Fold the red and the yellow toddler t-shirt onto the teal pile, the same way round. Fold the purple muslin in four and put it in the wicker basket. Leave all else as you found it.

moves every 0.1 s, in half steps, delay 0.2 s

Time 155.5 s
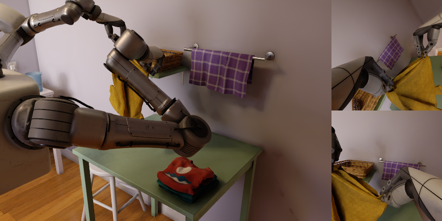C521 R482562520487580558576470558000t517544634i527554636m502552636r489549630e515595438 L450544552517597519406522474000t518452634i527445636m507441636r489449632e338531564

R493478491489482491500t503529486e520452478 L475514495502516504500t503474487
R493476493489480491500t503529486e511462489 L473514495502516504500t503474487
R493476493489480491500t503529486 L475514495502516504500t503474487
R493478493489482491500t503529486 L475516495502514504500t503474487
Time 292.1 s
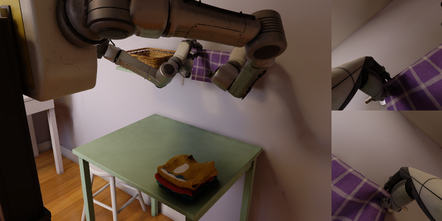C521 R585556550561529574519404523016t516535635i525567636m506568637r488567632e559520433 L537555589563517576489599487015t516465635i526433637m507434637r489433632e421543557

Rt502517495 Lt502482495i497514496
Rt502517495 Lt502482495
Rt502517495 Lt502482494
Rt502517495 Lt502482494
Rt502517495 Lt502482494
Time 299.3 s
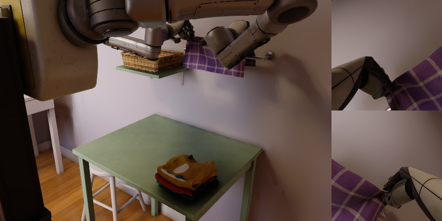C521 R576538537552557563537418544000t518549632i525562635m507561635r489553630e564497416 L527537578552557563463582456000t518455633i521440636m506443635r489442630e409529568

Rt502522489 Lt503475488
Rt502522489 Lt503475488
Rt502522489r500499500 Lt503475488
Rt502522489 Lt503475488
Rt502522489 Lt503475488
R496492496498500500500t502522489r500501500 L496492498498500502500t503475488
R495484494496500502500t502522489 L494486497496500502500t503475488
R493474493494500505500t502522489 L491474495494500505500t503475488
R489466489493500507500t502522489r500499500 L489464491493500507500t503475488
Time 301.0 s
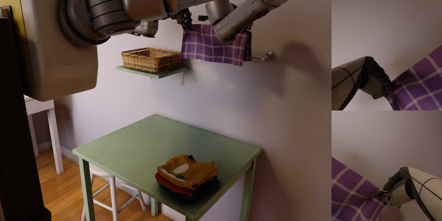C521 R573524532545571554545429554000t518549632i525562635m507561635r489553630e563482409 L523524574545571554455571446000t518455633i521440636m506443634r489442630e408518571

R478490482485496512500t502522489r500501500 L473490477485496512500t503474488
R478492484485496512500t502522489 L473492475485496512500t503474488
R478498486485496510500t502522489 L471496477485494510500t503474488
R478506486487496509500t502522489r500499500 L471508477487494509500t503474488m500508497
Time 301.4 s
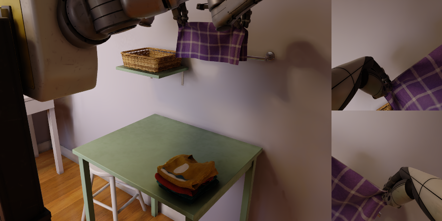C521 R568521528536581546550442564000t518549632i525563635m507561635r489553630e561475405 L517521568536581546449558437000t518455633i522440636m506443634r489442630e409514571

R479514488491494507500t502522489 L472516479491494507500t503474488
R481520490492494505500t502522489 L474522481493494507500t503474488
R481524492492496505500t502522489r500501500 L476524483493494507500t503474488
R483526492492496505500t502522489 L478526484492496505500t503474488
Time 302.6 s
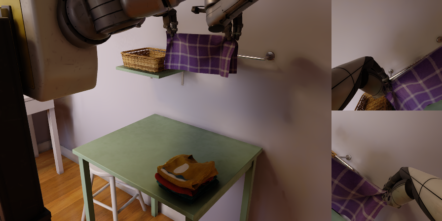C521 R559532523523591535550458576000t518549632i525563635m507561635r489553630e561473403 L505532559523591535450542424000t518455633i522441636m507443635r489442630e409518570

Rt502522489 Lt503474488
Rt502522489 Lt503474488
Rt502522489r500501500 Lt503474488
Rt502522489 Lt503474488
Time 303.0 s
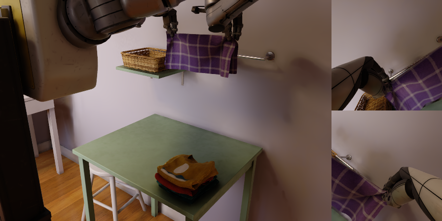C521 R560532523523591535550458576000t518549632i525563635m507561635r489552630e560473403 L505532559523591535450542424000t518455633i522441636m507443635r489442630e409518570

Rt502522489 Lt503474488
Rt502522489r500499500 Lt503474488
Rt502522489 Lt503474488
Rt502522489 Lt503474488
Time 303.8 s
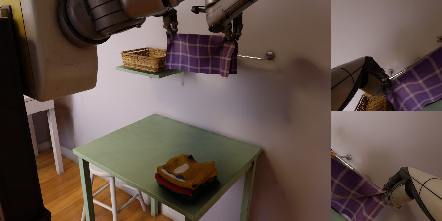C521 R560532523523591535550458576000t518549632i525563635m507561635r489552630e561473403 L506532559523591535450542424000t518455633i522441636m507443635r489442630e409518570

Rt502522489e514550498 Lt503474488m499508496
Rt502522489e515560494 Lt503474488
R498498500t502522489r500501500e514566498 Lt503474488
Rt502522489e512566501 Lt503474488
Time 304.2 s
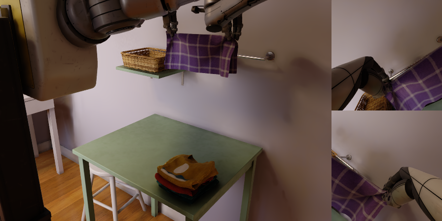C521 R559532523523591535550458576000t518549632i525563635m507561635r489552630e562478403 L505532559523591535450542424000t518455633i522441636m506443635r489442630e409518570

Rt502522489e510564501 Lt503474488
Rt502522489r500499500e507566505 Lt503474488
Rt502522489e505572508 Lt503474488
Rt502522489e505558506 Lt503474488
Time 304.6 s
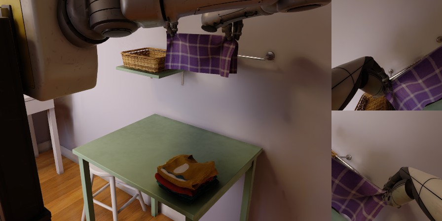C521 R560532523523591535550458576000t518549632i525563635m507561635r489553630e564491401 L506532559523591535450542424000t518455633i522441636m506443635r489442630e409518570

Rt502522489r500501500 Lt503474488
Rt502522489 Lt503474488
R496498498t502522489 Lt503474488
Rt502522489r500499500 Lt503474488
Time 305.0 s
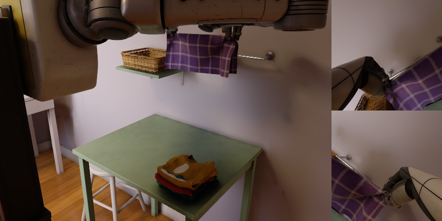C521 R560532523523591535550458576000t518549632i525563635m507561635r489553630e565501401 L506532559523591535450542424000t518455633i522441636m506443635r489442630e409518570

Rt502522489 Lt503474488
R496502500t502522489 L494502499t503474488
R496512500498498502500t502522489r500501500 L492512497498498500500t503474488
R492524503496496502500t502522489 L485526494496496502500t503474488
R491538507494494503500t502522489 L481540490494494503500t503474488
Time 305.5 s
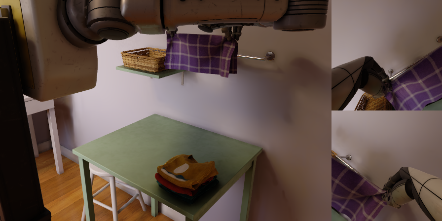C521 R559532523523591535550458576000t518549632i525563635m507561635r489552630e565502402 L505532559523591535450542424000t518455633i522441636m506443635r489442630e409518570

R487546511492494503500t502522489r500499500 L477548490492494503500t503474488
R485550512492494505500t502522489 L475550491492494505500t503474487
R487550513492492505500t502522489 L475550491492492505500t503474487e492526497
R487550513492492503500t502522489r500501500 L475550489490492505500t503474488
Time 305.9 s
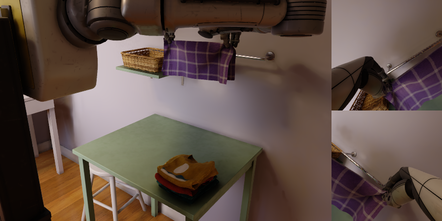C521 R558540524520593532548462579000t518549632i525563635m507561635r489553630e565505403 L502540557520592532452538421000t518455633i522441636m506443635r489442630e408524570

R485548514490492503500t502522489 L475550491490492505500t503474488
R486550516490492505500t502522489 L473550493490492505500t503474488
R484550518492492505500t502522489r500499500 L473550495492492505500t503474488
R484550518492492505500t502522489e497516528 L473550495490492505500t503474488e483528496
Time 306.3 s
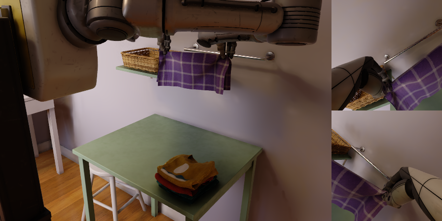C521 R556552527516595527545469584000t518549632i525563635m507561635r489553630e565510407 L497552555515595527455531416000t518455633i522441636m506443635r489442630e406530569

R484548520490492503500t502522489 L473550497490492505500t503474488e483526496
R484548520490492503500t502522489r500501500 L474550499490490505500t503474488e483528494
R484550522490490505500t502522489 L476552501490490505500t503474488e483528494
R482548522490490505500t502522489 L476550503490492505500t503474487
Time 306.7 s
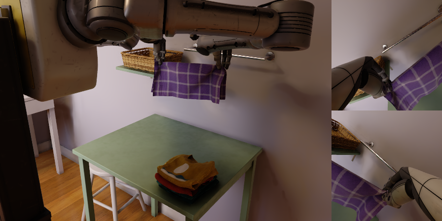C521 R553563531511597521540476588000t518549632i525563635m507561635r489552630e564513413 L492563554510597522459524412000t518455633i522441636m506443635r489442630e402537567

R483548524490492505500t502522489r500499500 L476548505490492505500t503474487
R481546526492492503500t502522489 L479546508492490503500t503474488
R481544526494492503500t502522489 L479546510492490503500t503474488
R481544528494492503500t502522489r500501500 L477546511494492503500t503474488
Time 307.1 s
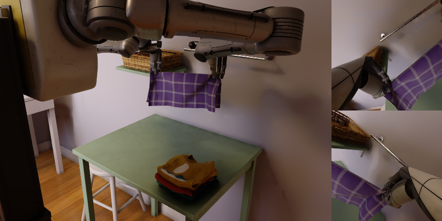C521 R550574536506599515535484592000t518549632i525563635m507561635r489553630e563517420 L487574555505599515465516408000t518455633i522441636m506443635r489442630e398543566

R479542530496492500500t502522489 L475542513496494500500t503474488e474512499
R478540535496494500500t502522489 L475540515496494500500t503474488
R478538537496494500500t502522489r500499500 L475538515496494500500t503474488
R478538537496494500500t502522489 L475538515496494500500t503474488
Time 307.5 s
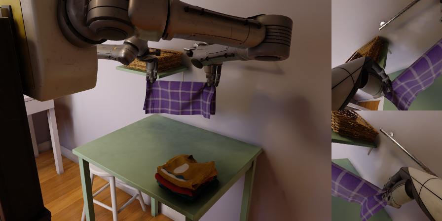C521 R546584542503599510529489595000t518549632i525563635m507561635r489553630e561522428 L483584557503599511470512405000t518455633i522440636m506443635r489442630e393548565

R480536536496494500500t502522489 L475536515496494500500t503474488
R480534538498494500500t502522489r500501500e477514549 L475536515496492500500t503474488
R478534539498492500500t502522489 L476536517496492500500t503474488
R478534539496492500500t502522489 L476536517494492501500t503474488
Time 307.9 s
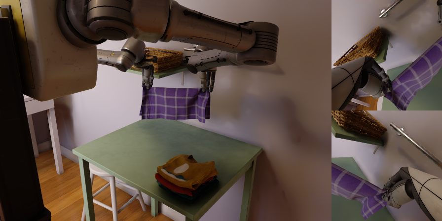C521 R542593551502600507525493597000t518549632i525563635m507561635r489552630e557527437 L478593561502600508474508404000t518455633i522440636m506443635r489442630e387551564

R478534539496494500500t502522489r500499500 L476534517494492501500t503474488e478506498
R480534538496492500500t502522489 L475536515496492500500t503474488e480504498
R480536536496492500500t502522489 L475536515496492502500t503474488
R480536536496490502500t502522489r500501500 L477538515494492503500t503474488
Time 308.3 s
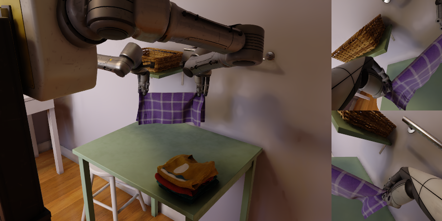C521 R538600558501600504520495598000t518549632i525563635m507561635r489553630e551529448 L474600564501600505480505402000t518455633i522440636m506443635r489442630e382553563

R479540532496490500500t502522489 L477540515494490501500t503474488
R479538532498492500500t502522489 L477538515498492500500t503474487
R479540526500494500500t502522489r500499500 L479540510500492500500t503474487
R484544518500494500500t502522489 L484546504500492500500t503474488
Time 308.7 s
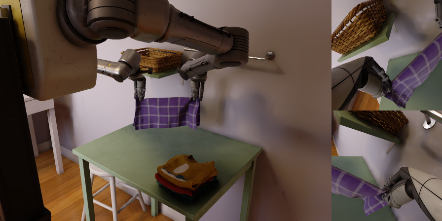C521 R533610568500600500513500599000t518549632i525563635m507561635r489553630e544532458 L468610568500600500487500401000t518455633i522440636m506443635r489442630e378556562

R490546501500494500500t502522489 L491548491500494500500t503474488e501520488
R498544478502496500500t502522489r500501500 L497542474t503474488
R501538458t502522489 L500538460502498500500t503474488
R502534449t502522489 L503534451t503474488
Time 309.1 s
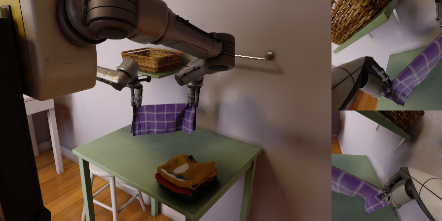C521 R530618572500600499509501600000t518549632i525563635m507561635r489552630e537537464 L465618570500600500492500400000t518455633i522440636m506443635r489442630e375560559

R502532449502498500500t502522489r500499500 L504532449t503474488
R502534449t502522489e512520466 L501532452500498500500t503474488
R501536452502496500500t502522489 L501534452502496500500t503474488
R501534452t502522489r500501500 L501536452504496500500t503474488
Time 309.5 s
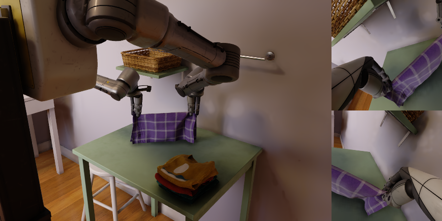C521 R530628563500600500507500600000t518549632i525563635m507561635r489553630e540544456 L465628560500600500493500400000t518455633i522440636m506443635r489442630e377566554

R499534452504498500500t502522489 L501536454504498500500t503474488e519528476
R503536451504498500500t502522489 L501534452504498500500t503474488e519526476
R501538452504496502500t502522489r500499500 L503536451504498500500t503474488e521528472
R501536452506496501500t502522489 L501536454504496500500t503474488e519528468
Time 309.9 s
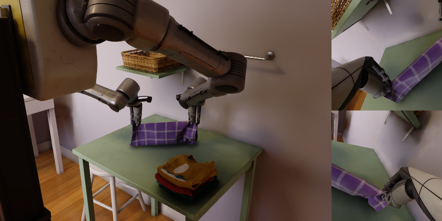C521 R531635553501600502505498600000t518549632i525563635m507561635r489553630e543550447 L465636551500600502495502400000t518455633i522440636m506443635r489442630e380573549

R501538452506496499500t502522489 L499536454506496499500t503474488e518528466
R501538454504496500500t502522489r500501500 L501536454506496499500t503474488e520528466
R501536456504498502500t502522489 L499538456506496499500t503474488
R500532462506498501500t502522489 L500532464t503474488
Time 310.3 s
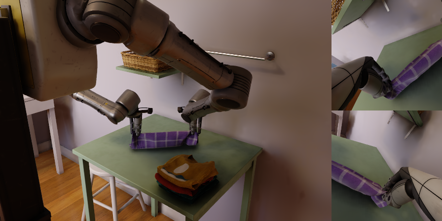C521 R531644544500600506502494600000t518549632i525563635m507561635r489552630e543557436 L466643541500600506498506400000t518455633i522440636m506443635r489442630e384579542

R499526470504496500500t502522489r500499500 L501526470504498500500t503474488
R500520478502498500500t502522489 L500518478t503474488
R498512484502498500500t502522489 L498512486502498500500t503474488
Rt502522489r500501500 L499506492t503474488
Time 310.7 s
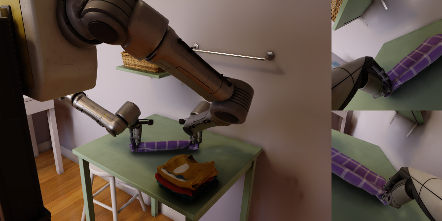C521 R531651536500600509500491600000t518549632i525563635m507561635r489553630e541564428 L466651533500600510500510400000t518455633i522440636m506443635r489442630e387584535

Rt502522489 Lt503474488
Rt502522489 Lt503474488
Rt502522489r500499500 Lt503474488
Rt502522489 Lt503474487i500520492
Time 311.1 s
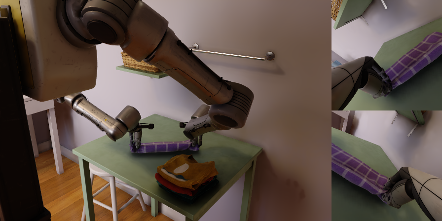C521 R531653534500599510499490599000t518549632i525563635m507561635r489553630e541565426 L467653531500599511501511401000t518455633i522440636m506443635r489442630e387585533

Rt502522489 Lt503474487
R499502494t502522489r500501500 L498502496t503474488
R499506490t502522489 L499506490500498500500t503475488i490514493m500508496
R500512484500498500500t502522489 L498512482t503475488
R500516478498496500500t502522489r500499500 L500516478498496500500t502476488i492517492
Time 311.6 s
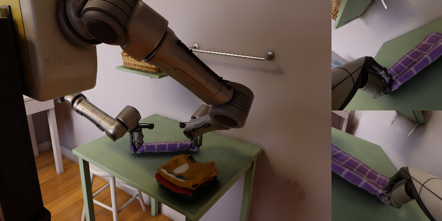C521 R531653534500599510499490599000t518549632i525563635m507561635r489552630e541565426 L466653531500599510501510401000t518453633i531444635m506444635r489442630e387585533

R499518474498496500500t502522489 L499518476t502476488i496521491
R499518474498496500500t502522489 L499516474498496500500t502476488e513506487
R499516476498498500500t502522489r500501500 L499514476498498500500t502476488
R498512480496500500500t502522489r500502501 L500512480496500500500t502476488
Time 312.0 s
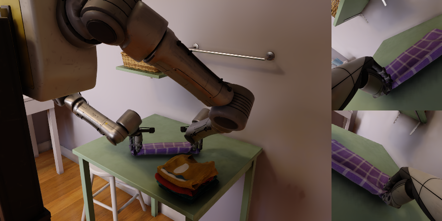C521 R532656530500600509497491600000t518549632i525563635m507561635r489552630e541566423 L467656527499600510503510400000t518452632i526440636m506444635r489442630e389588529

R498508484t502522489r500501500 L498510484t503475488
R499504488t502522489 L499506490498500498500t503475488
Rt502522489 L497502494t503475488i503523491
Rt502522489r500499500 Lt503476488
